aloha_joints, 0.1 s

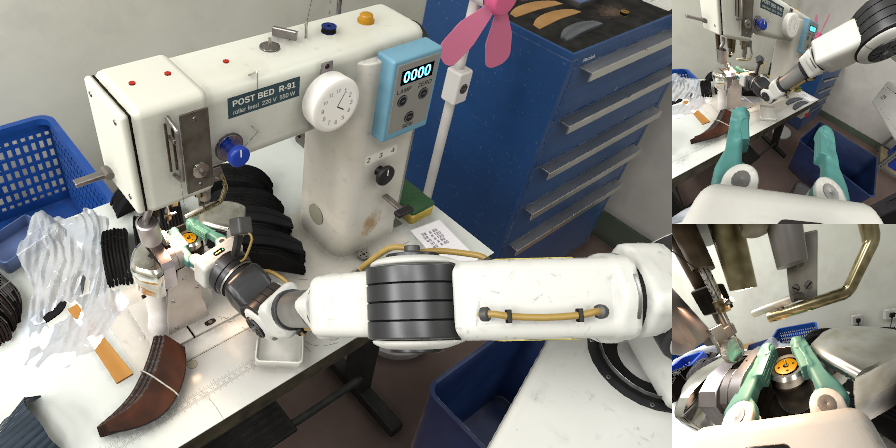R joints -42 89 -37 73 50 -57 -169, 678 -80 158, 99 -10 10, -10 -99 0, 16. L joints 113 86 62 129 1 50 60, 339 208 246, 40 -91 -7, -92 -40 -3, 72. Torso joints 692. Camera 157 343 800, 38 -62 -68, -81 -58 8
[1.970, 1.494, 1.087, 2.254, 0.017, 0.876, 1.049, 1.00, -0.726, 1.553, -0.645, 1.280, 0.871, -0.988, -2.942, 0.22, 0.692]

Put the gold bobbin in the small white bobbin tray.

[1.967, 1.493, 1.090, 2.253, 0.020, 0.875, 1.052, 1.00, -0.707, 1.565, -0.640, 1.246, 0.869, -0.979, -2.953, 0.22, 0.691]
